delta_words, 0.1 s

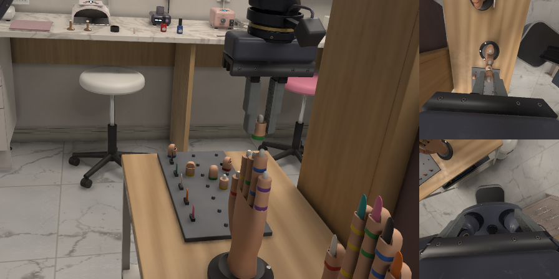R -203 50 373, 0 100 0, -18 0 -98, 110. L 90 237 594, 0 100 0, -97 0 -24, 18. Camera 493, 4 41 91, 100 -9 0

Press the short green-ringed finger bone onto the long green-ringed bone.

R right 0 L down 12 away 1 close 18
